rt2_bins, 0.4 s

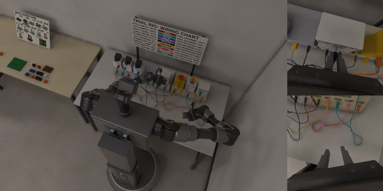R 392 -342 211, 34 16 -93, 42 -91 0, 36. L 637 -37 174, 50 0 -87, 0 -100 0, 12. Base. Camera -400 -306 1874, 44 19 -88, 37 -93 -1

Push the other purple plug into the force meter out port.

0 128 128 128 128 128 128 172 140 128 128 128 128 128 255 128 128 128
